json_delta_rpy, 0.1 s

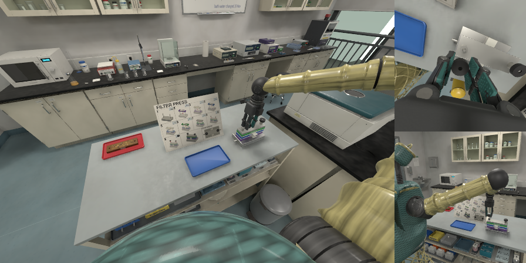R 629 -453 178, -1 0 -100, 24 -97 -1, 33. Base. Head -14 44. Camera 130 -21 687, 70 -17 -70, -24 -97 0

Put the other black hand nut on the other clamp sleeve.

{"arm": {"position": {"x": 8.1, "y": 1.3, "z": -1.3}, "grip": 0.21}}
